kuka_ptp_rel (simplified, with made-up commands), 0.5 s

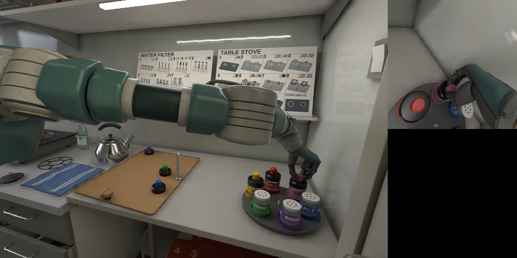R joints 63 74 -76 60 55 -55 66, 515 -676 963, 0 0 -100, 41 -91 0, 16, tips 15 30 124, 24 60 125, 6 62 125, -10 42 56, -22 42 50. Torso joints 786. Base. Camera -174 -502 1303, 92 29 -27, 31 -95 0

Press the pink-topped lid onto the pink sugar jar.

PTP_REL {A1 3.23, A2 2.80, A3 2.09, A4 5.45, A5 -0.94, A6 -5.94, A7 -0.64}
GRIP(27.2)
SET_thumb({thumb_x -0.2, thumb_y -13.1, thumb_z 1.7})
SET_index({index_x 0.7, index_y 11.0, index_z 1.0})
SET_middle({middle_x 0.0, middle_y 10.6, middle_z 1.2})
SET_ring({ring_x 0.0, ring_y -0.1, ring_z 1.5})
SET_little({little_x -0.5, little_y 0.3, little_z 1.0})
